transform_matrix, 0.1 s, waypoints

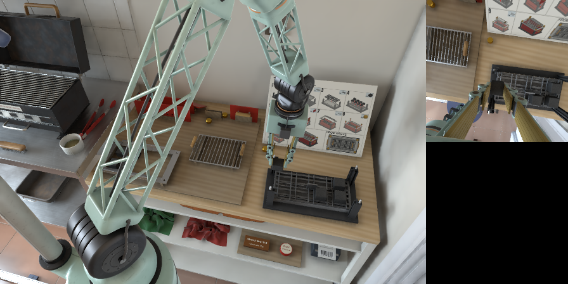R 588 -271 162, -1 3 -100, 18 -98 -3, 39. Base. Camera -176 -402 1054, 61 32 -72, 41 -91 -5
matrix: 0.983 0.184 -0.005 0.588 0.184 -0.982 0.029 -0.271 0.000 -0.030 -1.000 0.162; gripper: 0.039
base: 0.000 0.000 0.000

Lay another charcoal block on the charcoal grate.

matrix: 0.987 0.162 -0.001 0.607 0.162 -0.987 0.003 -0.362 -0.001 -0.004 -1.000 0.152; gripper: 0.029
base: 0.000 0.001 0.001
